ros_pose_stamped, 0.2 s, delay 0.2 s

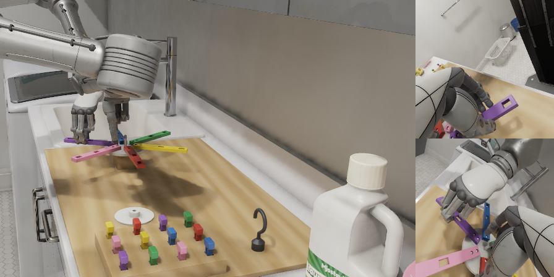R 506 3 125, 4 1 -100, 34 94 2, 56, tips 10 0 134, 17 99 136, 6 47 80, -11 44 71. L 439 96 87, 0 -4 -100, 52 85 -3, 20, tips 15 -27 135, 26 -64 136, 7 -64 136, -11 -47 60. Base. Camera 146 -1330 541, 42 86 -30, 90 -42 4
right_pose: {position: {x: 0.5056, y: 0.0033, z: 0.1251}, orientation: {x: 0.173, y: 0.985, z: 0.009, w: 0.020}}
right_gripper: {position: 0.0562}
right_thumb: {thumb_x: 0.0104, thumb_y: 0.0005, thumb_z: 0.1338}
right_index: {index_x: 0.0166, index_y: 0.0991, index_z: 0.1362}
right_middle: {middle_x: 0.0063, middle_y: 0.0467, middle_z: 0.0802}
right_ring: {ring_x: -0.0108, ring_y: 0.0435, ring_z: 0.0714}
left_pose: {position: {x: 0.4389, y: 0.0964, z: 0.0873}, orientation: {x: 0.272, y: 0.962, z: -0.019, w: 0.006}}
left_gripper: {position: 0.0204}
left_thumb: {thumb_x: 0.0147, thumb_y: -0.0274, thumb_z: 0.1350}
left_index: {index_x: 0.0261, index_y: -0.0636, index_z: 0.1356}
left_middle: {middle_x: 0.0071, middle_y: -0.0644, middle_z: 0.1355}
left_ring: {ring_x: -0.0111, ring_y: -0.0468, ring_z: 0.0605}
base: {forward: 0.0000, left: 0.0000, turn_left: 0.000}

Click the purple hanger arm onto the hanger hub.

right_pose: {position: {x: 0.4888, y: -0.1137, z: 0.1210}, orientation: {x: -0.039, y: 0.999, z: 0.008, w: 0.020}}
right_gripper: {position: 0.0350}
right_thumb: {thumb_x: 0.0134, thumb_y: 0.0177, thumb_z: 0.1339}
right_index: {index_x: 0.0166, index_y: 0.0869, index_z: 0.1354}
right_middle: {middle_x: 0.0063, middle_y: 0.0467, middle_z: 0.0801}
right_ring: {ring_x: -0.0109, ring_y: 0.0440, ring_z: 0.0708}
left_pose: {position: {x: 0.4385, y: 0.0963, z: 0.1026}, orientation: {x: 0.272, y: 0.962, z: -0.018, w: 0.006}}
left_gripper: {position: 0.0324}
left_thumb: {thumb_x: 0.0136, thumb_y: -0.0212, thumb_z: 0.1340}
left_index: {index_x: 0.0262, index_y: -0.0723, index_z: 0.1356}
left_middle: {middle_x: 0.0071, middle_y: -0.0729, middle_z: 0.1355}
left_ring: {ring_x: -0.0111, ring_y: -0.0459, ring_z: 0.0635}
base: {forward: 0.0001, left: 0.0000, turn_left: 0.000}
